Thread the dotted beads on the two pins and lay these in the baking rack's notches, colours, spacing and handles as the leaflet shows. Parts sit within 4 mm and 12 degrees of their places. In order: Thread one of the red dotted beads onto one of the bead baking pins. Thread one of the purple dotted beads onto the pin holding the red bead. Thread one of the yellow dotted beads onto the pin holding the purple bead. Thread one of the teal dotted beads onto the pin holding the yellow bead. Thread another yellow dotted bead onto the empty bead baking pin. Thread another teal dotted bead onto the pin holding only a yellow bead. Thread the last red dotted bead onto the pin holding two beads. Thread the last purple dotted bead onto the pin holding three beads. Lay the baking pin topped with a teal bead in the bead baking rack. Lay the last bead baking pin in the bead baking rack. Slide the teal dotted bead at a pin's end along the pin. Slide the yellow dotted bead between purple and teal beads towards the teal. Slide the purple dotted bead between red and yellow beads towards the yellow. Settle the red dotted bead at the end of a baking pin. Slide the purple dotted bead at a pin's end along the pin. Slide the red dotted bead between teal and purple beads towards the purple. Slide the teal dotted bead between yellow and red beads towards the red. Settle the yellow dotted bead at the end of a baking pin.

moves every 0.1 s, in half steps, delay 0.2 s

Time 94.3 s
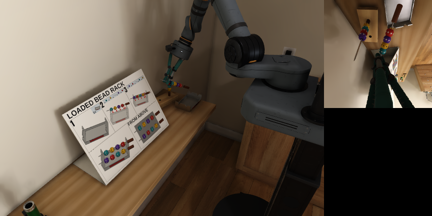C534 R508638513461590483592537485006e552525493

R547566456524452468500
R546570455521456470500
R540566458517462477500
R527548468511474483500
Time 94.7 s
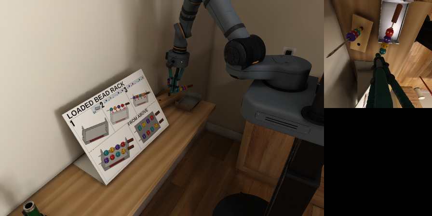C534 R517650506489599493597513523007e543526486

R519530479506484489500
R510514487
R504504496500498497500
hold
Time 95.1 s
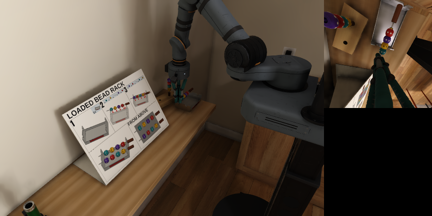C534 R522659501499600500592501540007e536530482

hold
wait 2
R503500506
R506500514
R510500530500498500500
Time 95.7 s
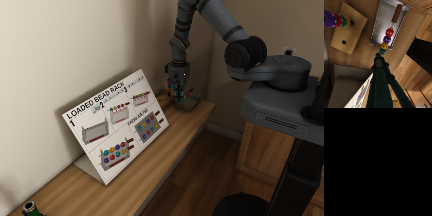C534 R522659501500600500592500540007e536530482

R515500541
R517500548500498500500
R515500547
R511500534501498501500
